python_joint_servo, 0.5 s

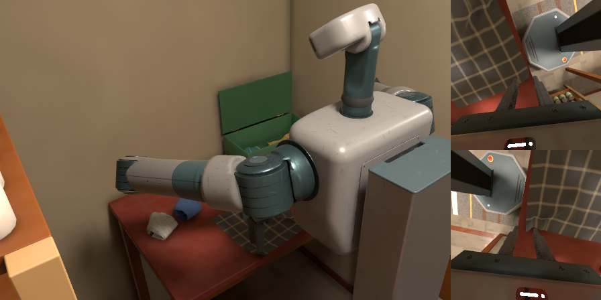R joints 73 42 -112 136 -119 77 8, 345 -176 52, -7 0 -100, 100 4 -7, 40. L joints 76 23 -114 131 -116 76 12, 340 68 50, -7 0 -100, -98 20 7, 40. Torso joints 795. Base. Camera -446 639 980, 74 -45 -50, -56 -83 -7
right.servo_j([1.280, 0.724, -1.951, 2.380, -2.084, 1.342, 0.136])
right.gripper.move(0.040)
left.servo_j([1.321, 0.399, -1.983, 2.283, -2.026, 1.328, 0.208])
left.gripper.move(0.040)
torso.move(0.795)
base.move(0.000, 0.000, 0.000)

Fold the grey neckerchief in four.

right.servo_j([1.346, 0.732, -1.906, 2.364, -1.908, 1.345, 0.070])
left.servo_j([1.368, 0.422, -1.920, 2.271, -1.869, 1.321, 0.195])
